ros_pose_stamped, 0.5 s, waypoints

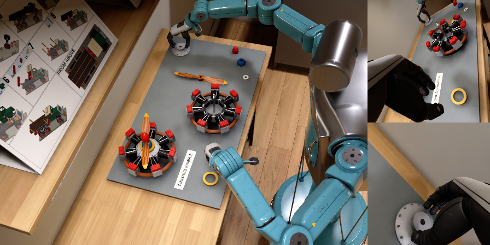R 658 -535 45, 0 0 -100, 99 -16 0, 45, tips 15 17 125, 21 77 125, 4 77 126. L 496 201 214, 0 0 -100, -41 91 0, 28, tips 15 -26 125, 21 -69 126, 4 -69 126. Base. Camera 491 908 1427, 8 -59 -81, -100 -3 -7
right_pose: {position: {x: 0.6575, y: -0.5348, z: 0.0453}, orientation: {x: 0.762, y: 0.647, z: 0.000, w: 0.001}}
right_gripper: {position: 0.0445}
right_thumb: {thumb_x: 0.0153, thumb_y: 0.0174, thumb_z: 0.1248}
right_index: {index_x: 0.0215, index_y: 0.0772, index_z: 0.1253}
right_middle: {middle_x: 0.0040, middle_y: 0.0766, middle_z: 0.1256}
left_pose: {position: {x: 0.4958, y: 0.2014, z: 0.2143}, orientation: {x: 0.212, y: -0.977, z: 0.000, w: 0.001}}
left_gripper: {position: 0.0280}
left_thumb: {thumb_x: 0.0152, thumb_y: -0.0256, thumb_z: 0.1248}
left_index: {index_x: 0.0212, index_y: -0.0688, index_z: 0.1257}
left_middle: {middle_x: 0.0037, middle_y: -0.0685, middle_z: 0.1257}
base: {forward: 0.0000, left: 0.0000, turn_left: 0.000}

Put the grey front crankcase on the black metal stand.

right_pose: {position: {x: 0.6574, y: -0.5350, z: 0.0393}, orientation: {x: 0.763, y: 0.647, z: 0.001, w: 0.001}}
right_gripper: {position: 0.0174}
right_thumb: {thumb_x: 0.0154, thumb_y: 0.0229, thumb_z: 0.1239}
right_index: {index_x: 0.0215, index_y: 0.0667, index_z: 0.1253}
right_middle: {middle_x: 0.0040, middle_y: 0.0710, middle_z: 0.1249}
left_gripper: {position: 0.0281}
left_thumb: {thumb_x: 0.0145, thumb_y: -0.0248, thumb_z: 0.1243}
left_index: {index_x: 0.0212, index_y: -0.0689, index_z: 0.1256}
left_middle: {middle_x: 0.0037, middle_y: -0.0686, middle_z: 0.1257}
base: {forward: 0.0001, left: 0.0000, turn_left: 0.000}
